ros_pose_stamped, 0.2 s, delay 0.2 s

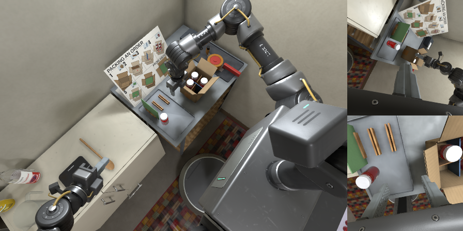R 527 -192 211, 0 0 -100, -3 -100 0, 60. L 471 278 417, 29 -71 -64, 24 -59 77, 0. Base. Camera 231 168 1036, 24 -26 -93, -77 -63 -2
right_pose: {position: {x: 0.5269, y: -0.1924, z: 0.2105}, orientation: {x: -1.000, y: 0.016, z: -0.002, w: 0.001}}
right_gripper: {position: 0.0599}
left_pose: {position: {x: 0.4708, y: 0.2775, z: 0.4166}, orientation: {x: 0.889, y: 0.172, z: 0.081, w: 0.416}}
left_gripper: {position: 0.0000}
base: {forward: 0.0000, left: 0.0000, turn_left: 0.000}

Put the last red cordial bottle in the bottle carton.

right_pose: {position: {x: 0.5171, y: -0.0918, z: 0.2025}, orientation: {x: -1.000, y: 0.016, z: -0.002, w: 0.001}}
right_gripper: {position: 0.0649}
left_pose: {position: {x: 0.4703, y: 0.2772, z: 0.4170}, orientation: {x: 0.889, y: 0.172, z: 0.082, w: 0.416}}
